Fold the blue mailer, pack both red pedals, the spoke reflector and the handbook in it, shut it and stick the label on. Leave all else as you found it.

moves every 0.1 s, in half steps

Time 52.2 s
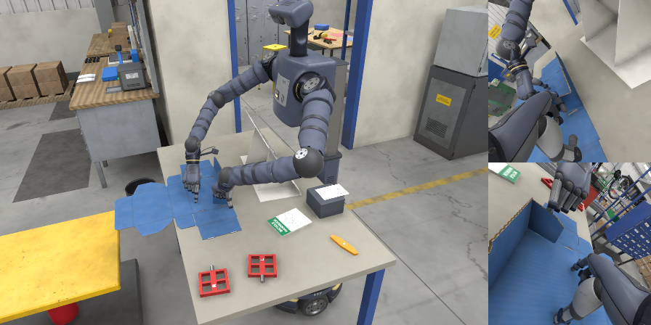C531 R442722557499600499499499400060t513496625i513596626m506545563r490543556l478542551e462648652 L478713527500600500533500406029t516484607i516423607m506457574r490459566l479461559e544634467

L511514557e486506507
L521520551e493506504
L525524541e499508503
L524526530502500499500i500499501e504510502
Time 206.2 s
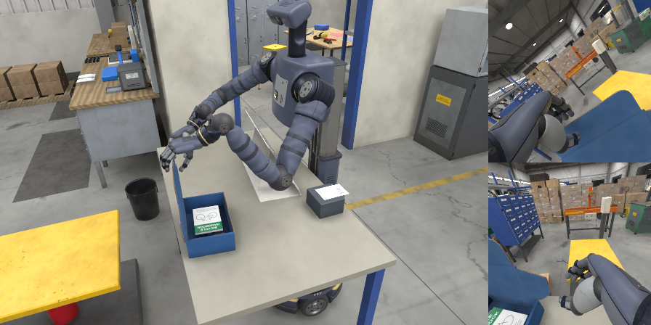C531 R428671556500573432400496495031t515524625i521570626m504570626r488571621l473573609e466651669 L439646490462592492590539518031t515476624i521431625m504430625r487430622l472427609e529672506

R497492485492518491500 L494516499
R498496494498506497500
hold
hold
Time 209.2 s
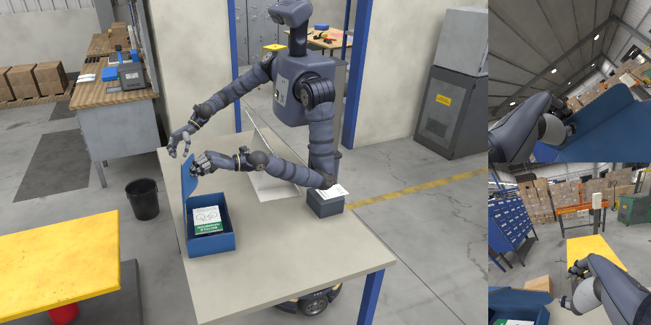C531 R428669555498571429400500503031t515524625i521570626m504570626r488571621l473573609e467653666 L455657494419556482555583510000t516459622i521445626m504444626r488442622l472441609e574687525

L492524495t500497499m500503499l501501500e508498495
L497508499t501494498r500501500l501502499e502500496
Lt501493498i500504499e499500498
Lt501492497i500505498r500502499
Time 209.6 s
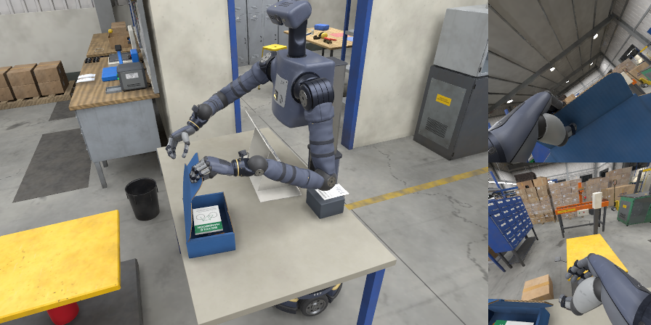C531 R428669554498571429400500503031t515524625i521570626m504570626r488571621l473573609e467653666 L454660493419557484556582511000t515459623i521445625m504445626r488443622l473441609e575687524

Lt501491497i500506498l500501500
L498504501t501493497i500505498
L507510503t500498500i500501500m500501500r500500501
L515518505t500501500i500499500m500499500r500499500l500499500
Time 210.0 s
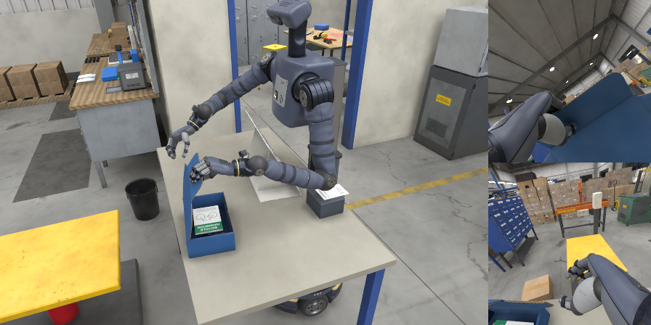C531 R428669554498571429400500503031t515524625i521570626m504570626r488571621l473573609e467653666 L455660493419557484556582511000t515459622i521445625m504445626r487443622l472440609e575687524

L515530505t500503500i500498500m500498500r500497500l500498500
L508540502t500504500i500497499m500497499r500496500l500497500
L503544501t500505501i499496500m500496500r500495500l500497500
L500544500t500514502i499487500m500487500r500489500l499490500
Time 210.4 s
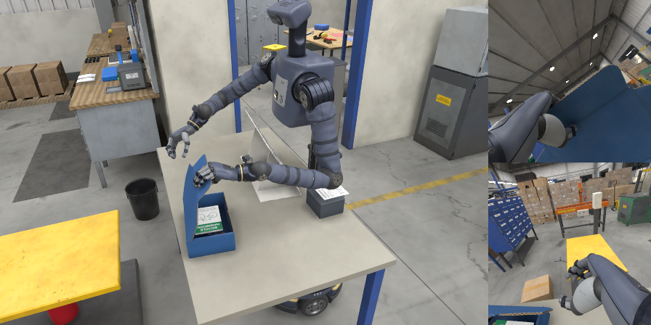C531 R428669554498571429400500503031t515524625i521570626m504570626r488571621l473573609e467653666 L457667494419557484556582511007t515463623i521441625m504441625r487439622l472437610e581686524

L497544499t500512501i500489500l499489499
L494540499t500509501l500492499
L487538499t500504500l502493499
L481540496i500501500
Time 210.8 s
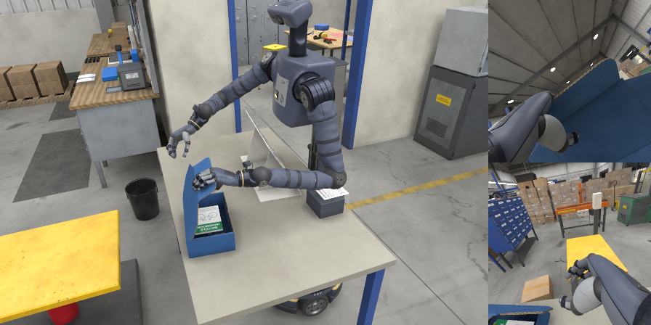C531 R429669554498571429400500503031t515524625i521570626m504570626r488571621l473573609e467653665 L457672494419556483555583510032t515475624i521428626m504428626r487427622l472426609e583685523

L481536496m501503499
Lt500501500i500505499r500505499l501500500
Li500506499m501506498r501506499
Li500507499r501507499l501502500
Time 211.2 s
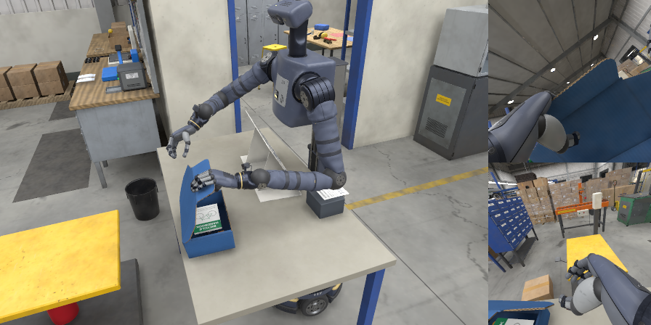C531 R428669554498571429400500503031t515524625i521570626m504570626r488571621l473573609e467653665 L456673494418555483554583510034t515476624i521427626m504427626r487426622l474423608e583685522

Lm500506498r501507499l501502500
Li500506499m500506498r500507499l500503501
Li499506499
Lm500505498l500502501
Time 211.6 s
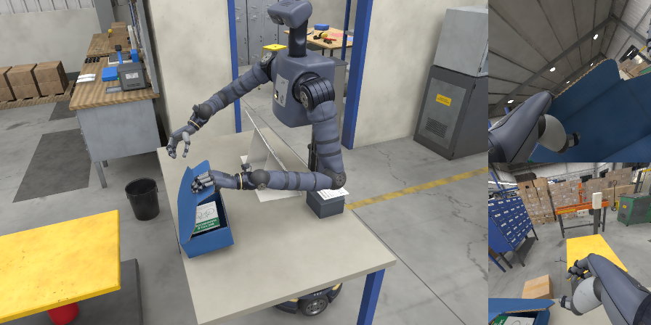C531 R428669554498571429400500503031t515524625i521570626m504570626r488571621l473573609e467653666 L456674494419556483555583510031t515476624i521430625m504430625r487429622l474426609e583685522

L492518498l499502500
hold
Lr500504499
hold
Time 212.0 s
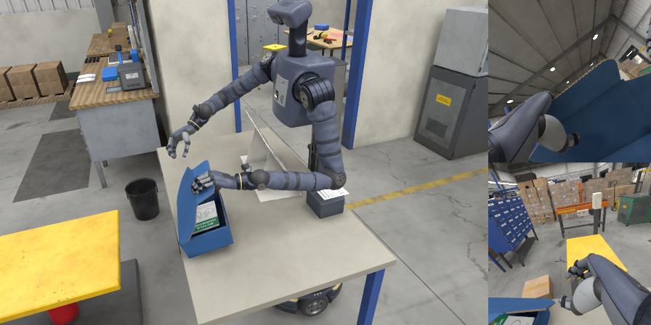C531 R428669554498571429400500503031t515524625i521570626m504570626r488571621l473573609e467653666 L456674494419556484555583510030t515476624i521431625m504431625r487431622l473428609e583685522

Lm500503499
L494512499i500503499r501503499
L497508499i501502499
L500506500i501502500m500502500
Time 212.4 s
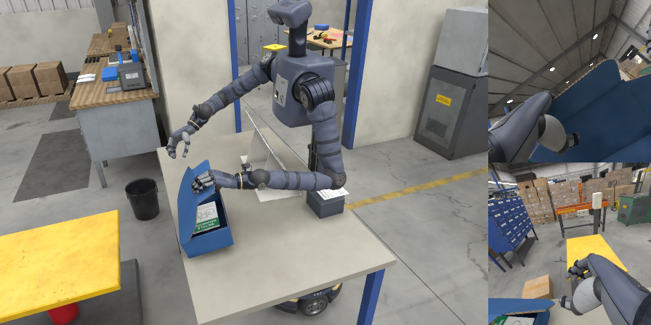C531 R428669554498571429400500503031t515524625i521570626m504570626r488571621l473573609e467653666 L456674494419556484555583510029t515476624i521432625m504432625r488431621l473428609e583685522

L500504500r500502499l500499500
L500504500i500501500r500501499
L500504500m500501500
L500504500r500500499
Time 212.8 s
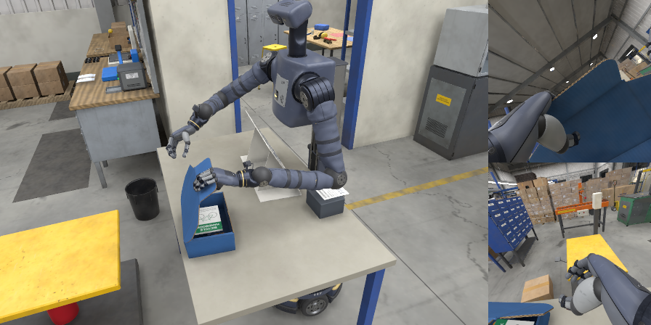C531 R428669554498571429400500503031t515524625i521570626m504570626r488571621l473573609e467653666 L458672494419557484556582510029t515476624i521432625m504432625r488431621l473427609e584685523

L500504500i499500500
L500500500m500500499r500499500
L503498501i500499500m500499500r500499501
L503496501r500498501
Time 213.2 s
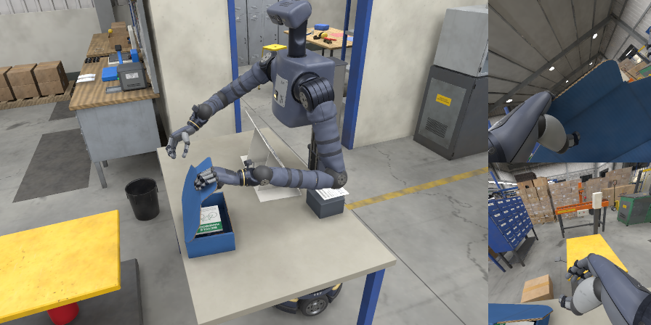C531 R428669554498571429400500503031t515524625i521570626m504570626r488571621l473573609e467653666 L459671494420557484556582511030t515476624i521431625m504432625r488430621l473427609e585685523

L503494501i500499500r500499501
L504494499i500499500m500499500
L504494499
hold
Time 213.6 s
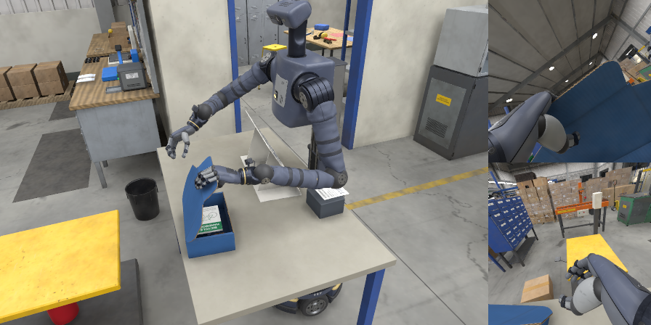C531 R428669554498571429400500503031t515524625i521570626m504570626r488571621l473573609e467653666 L459670494420557484556582511031t515476624i521430625m504430625r488430622l473427609e585685524

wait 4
L498500501
hold
L499500503
hold
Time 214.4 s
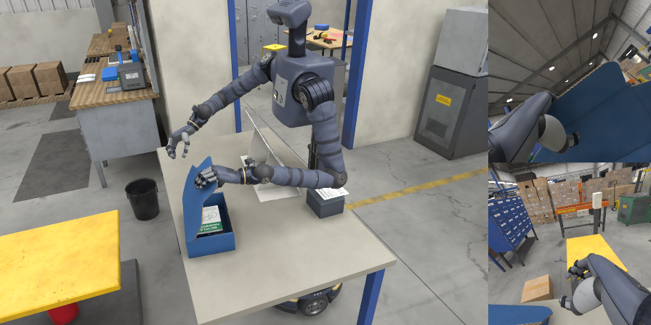C531 R428669554498571429400500503031t515524625i521570626m504570626r488571621l473573609e467653666 L459670494420557484556582511031t515476624i521430625m504430625r488430622l473427609e585685524

hold
L511482502499500503500
L519464504499500506500
L522458505497500507500
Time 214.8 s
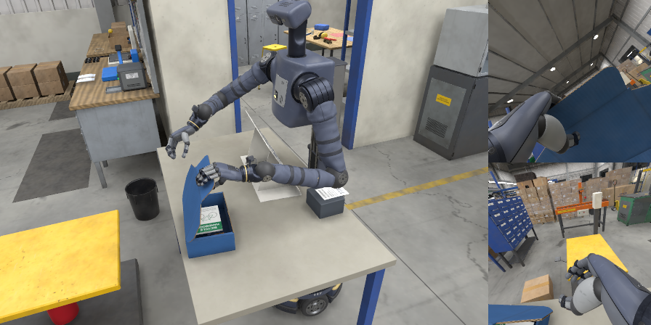C531 R428670554498571429400500503031t515524625i521570626m504570626r488571621l473573609e467653666 L461666495419556484555583511031t515476624i521430625m504430625r488430622l473427609e586685525

L520458506498500508500
L519458504498500508500l500501500e507500507
L517462503498500508500
L508476502499500506500
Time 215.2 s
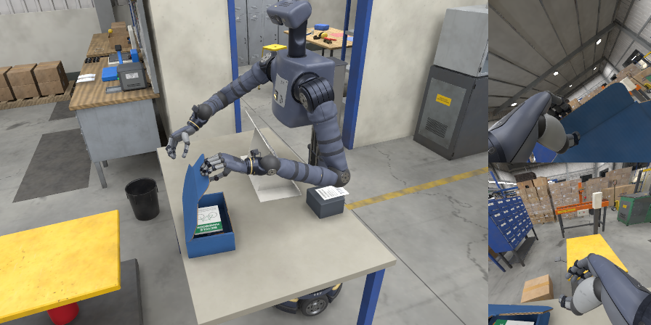C531 R428670554498571429400500503031t515524625i521570626m504570626r488571621l473573609e467653666 L465657496415551483550586510031t515476624i521430625m504430625r488430622l473428609e588685526

hold
L500498500
hold
Lt500497500i500504500m500504500r500504500l500504500
L497498499t500496500r500505500l500505500
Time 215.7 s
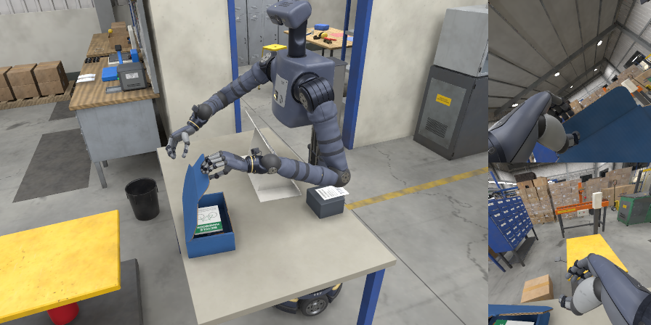C531 R428669554498571429400500503031t515524625i521570626m504570626r488571621l473573609e467653666 L465656496415550483549587509027t515475624i521432625m504432625r488432622l472430609e588685526

L493498500t500496500i500504500m500504500r500505500l500505500
L490498499t500496500i500505500m500505500r500505500l500505500
L492500498t500497500r500505500l500505500
Lt500497500i500505500m500505500r500505500l500505500
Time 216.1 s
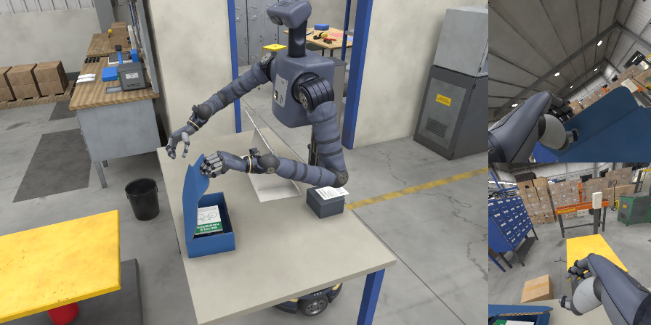C531 R428669554498571429400500503031t515524625i521570626m504570626r488571621l473573609e467653666 L464656496415550483549587509017t515470624i521438625m504438625r488438622l472436609e586685525

Lt500497500i500505500m500505500r500505500l500505500
L500498500499500503500t500496500i500505500m500505500r500505500l500505500
Lt500496500i500505500m500505500r500505500l500506500
L497500499t500496500i500505500m500505500r500505500l500506500
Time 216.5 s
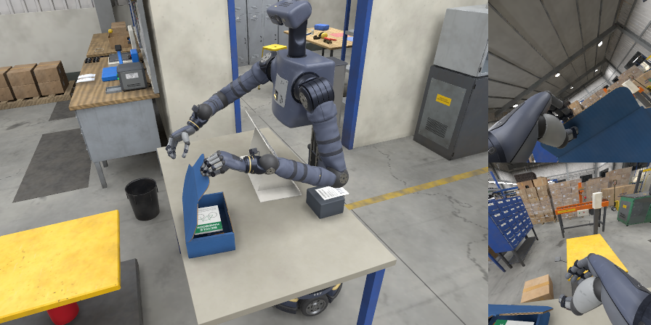C531 R428669554498571429400500503031t515524625i521570626m504570626r488571621l473573609e467653666 L464655496414549483548587509007t515466624i521444626m504444625r488444622l472443609e586685525

Lt500496500i500505500m500505500r500505500l500505500
Lt500501500i500505500m500505500r500504500l501500500
Lt501484494i499508496m500503498r500504500l501503499
L500502500501500502500t504468485i499515492m500506496l501504499
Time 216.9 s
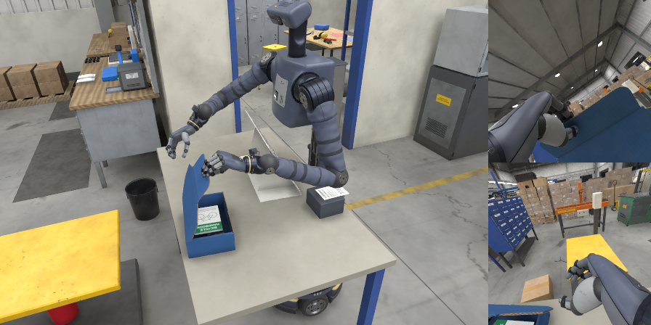C531 R428669554498571429400500503031t515524625i521570626m504570626r488571621l473573609e467653666 L463655496414549483548587509000t515464624i521449625m504449625r487448622l472444610e586685525

Lt506457475i498520488m501509494r501507496
Lt506460476i498519489m501509494r501509496
Lt506460476i497521489m501511494l502505498
hold
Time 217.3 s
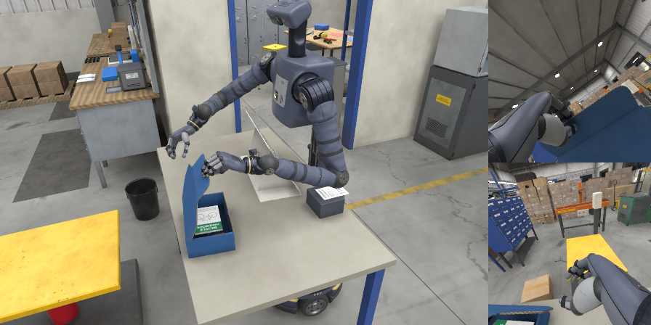C531 R428670554498571429400500503031t515524625i521570626m504570626r488571621l473573609e467653666 L463656496414549483548587509000t515461623i520449624m504449624r487449622l472445610e586685524

L500496500r502509496
L501494502i499521488
hold
hold
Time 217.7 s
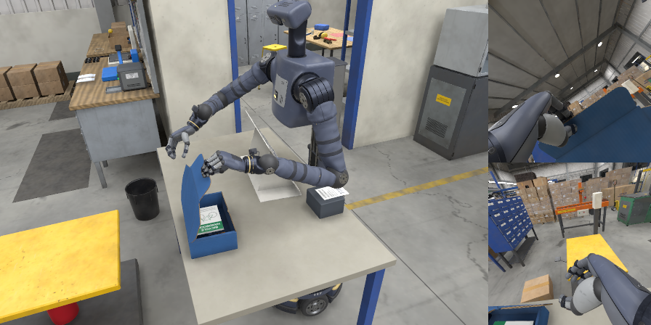C531 R428670554498571429400500503031t515524625i521570626m504570626r488571621l473573609e467653666 L463655496414549483548587509000t515462623i520450624m504450624r487450622l472446609e586685525

hold
L500496500501498504500m501509495r502508496l501502499
L497496499499498510500
L496498501498500516500
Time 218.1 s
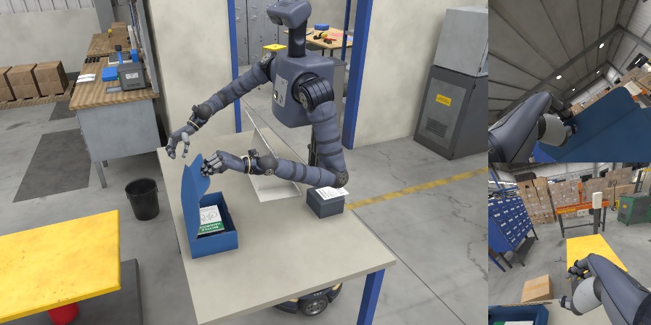C531 R428670554498571429400500503031t515524625i521570626m504570626r488571621l473573609e467653666 L463655495413545482544589508000t515462623i521449624m506450624r487450622l472446609e586685525

L496502501498500518500
L497506499497498521500
L497510499496498524500
L497516499499498527500
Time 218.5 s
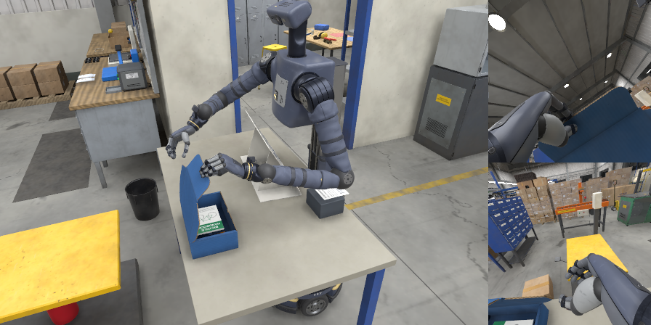C531 R428669554498571429400500503031t515524625i521570626m504570626r488571621l473573609e467653666 L462656495407531480530595505000t516462623i521449624m506449624r487450622l473445609e590682519

L497520499497498528500
L496524501496498527500
L494528499496498524500
L493528500499498517500
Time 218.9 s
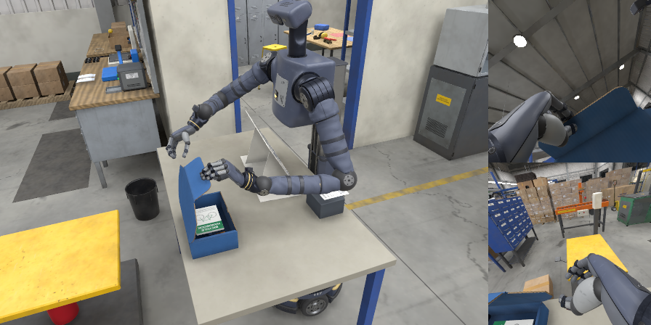C531 R428669554498571429400500503031t515524625i521570626m504570626r488571621l473573609e467653666 L462659495403512478512599501000t516461623i521449624m506449624r487449622l473445609e590680513

L492524498500498512500t505461477r502510495l500503499
hold
L494510499
hold
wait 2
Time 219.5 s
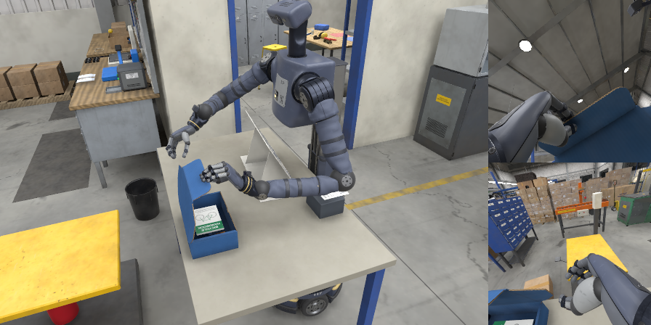C531 R428669554498571429400500503031t515524625i521570626m504570626r488571621l473573609e467653666 L461660495403508477508600501000t515461623i521449624m506449624r487449622l472446609e588680512

R526510500509488503500
R552520499519476507500 Lm499510494r503511494
R564526499523470506500e491484508
R564526496523470506500e489482502
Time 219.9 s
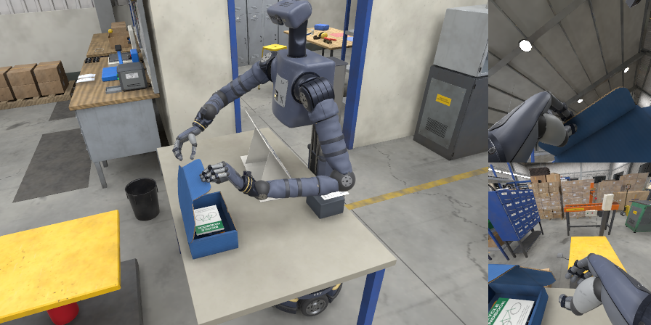C531 R436672554503577436400497492031t515524625i521570626m504570626r488571621l473573609e466651667 L461660495403508477508600501000t515461623i521449624m507449624r488449622l472446609e588680512

R559530488523470506500e490488488 Lt506461477i498521489m498511494r501510495
R555536474523470506500e490492473
R550542460523468506500e489494454
R548546449523468506500e491496442 Lm497512493r502511494
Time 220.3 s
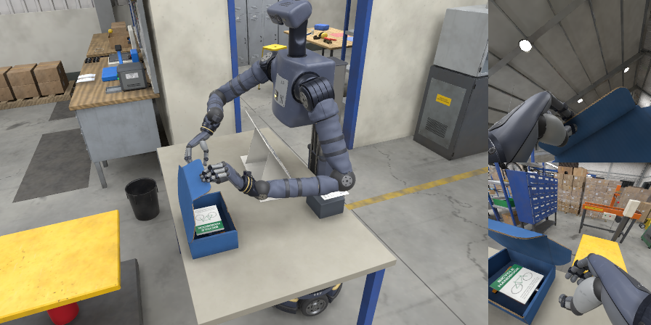C531 R450681550512588454406495466031t515524625i521570626m504570626r488571621l473573609e464649661 L461660495403508477508600501000t516461623i522449625m508449624r487450622l472446609e588680512

R547548443522470507500e491498432
R547550443523470509500
R547548443523470509500 Lm500509495r504513493l501503499
R543546446520474506500 Lm501508496
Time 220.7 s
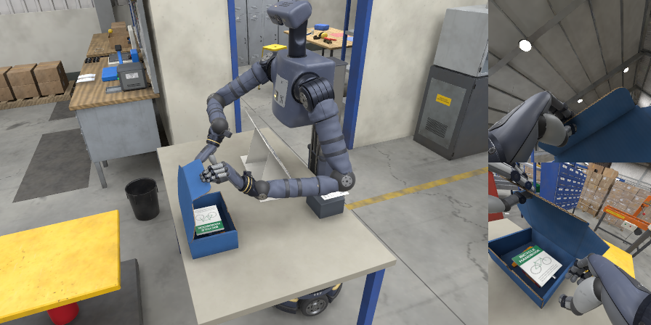C531 R459690540515594471415497447031t515524625i521570626m504570626r488571621l473573609e463649646 L461660495403508477508600501000t515461623i522449625m504449624r486450622l472446609e588680512

R528542463514482503500
R512538482507490503500
R504534495
R500532500e506508498
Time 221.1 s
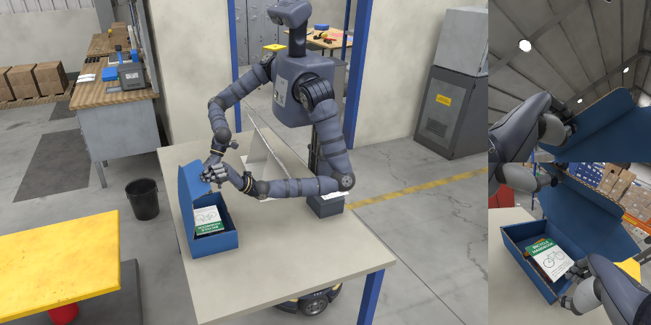C531 R465700534515597481422500437031t515524625i521570626m504570626r488571621l473573609e465651639 L461660495403508477508600501000t515461623i522449625m505449624r486450622l472446609e588680512

R500520500
hold
hold
L492516498502500506500
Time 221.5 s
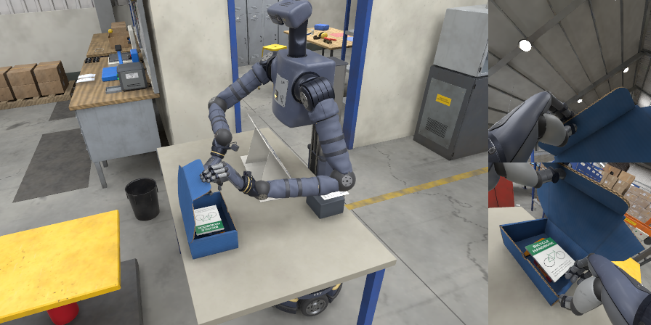C531 R465701533514597480422499437031t515524625i521570626m505569624r488571621l473573609e465651639 L461660495403508477508600501000t515461623i522449625m505449624r486450622l472446609e588680512

Rm499502502 L492526498500498512500
L491534497500498512500
Rm499502502 L489536498500500512500m500509495r504514492l500502500
L485538495501502509500
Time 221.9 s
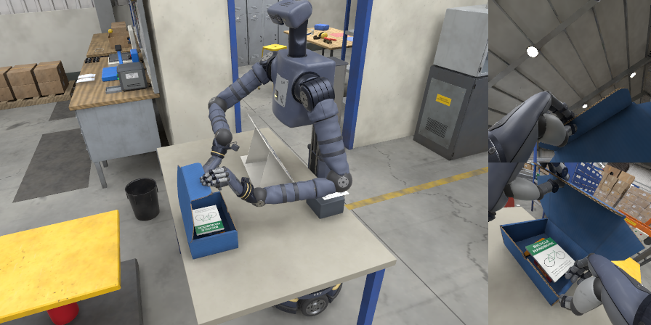C531 R465701533514597480422498437031t515524625i521570626m504569625r488571621l473573609e465651639 L461664495403498476499600499000t515461623i522450625m504449624r486450622l472448608e585681512

Rm499502502 L482538495501500504500
L480536494i498520489m501507497r503512493l501501500
L480534494503500498500
L483524497i498519489r501509495
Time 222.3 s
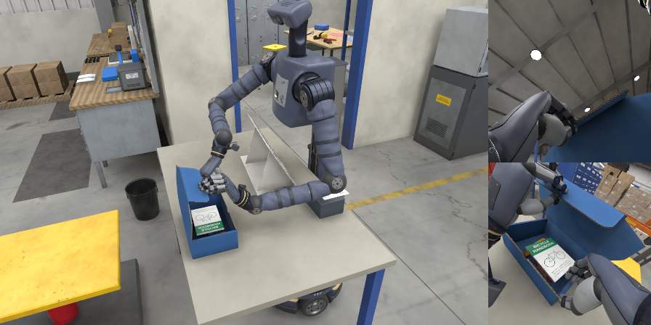C531 R465701533514597480422498437031t515524625i521570626m504569625r488571621l473573609e465651639 L458670494403494476495600498000t515462624i520451624m504449624r490451620l473449609e580682512

Rm500503503 L489516498m501508496r499505496
hold
Lt507459476i499518490r501507496
hold
